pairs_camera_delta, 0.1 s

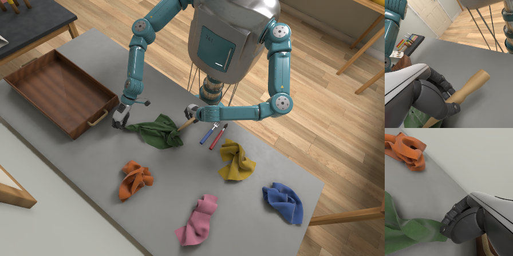R -356 -12 1060, -20 56 80, -57 60 -56, 0, tips 16 42 123, 21 56 124, 5 57 123. L 2 -47 1076, -12 47 87, 66 69 -29, 17, tips 15 -31 125, 21 -62 126, 4 -63 126. Base. Camera 1792, 12 -47 -87

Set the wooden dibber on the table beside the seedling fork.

R: position x=+0 y=+0 z=+0 grip=+1 thumb thumb_x=+0 thumb_y=+5 thumb_z=-2 index index_x=+0 index_y=-5 index_z=-2 middle middle_x=+0 middle_y=-1 middle_z=+0 | L: position x=+13 y=-1 z=+3 rotation rx=+0.0 ry=+0.9 rz=+1.5 grip=-15 thumb thumb_x=+3 thumb_y=-15 thumb_z=-4 index index_x=-1 index_y=+11 index_z=-3 middle middle_x=+0 middle_y=+4 middle_z=-1 | base forward=+0 left=+0 turn_left=+0.0
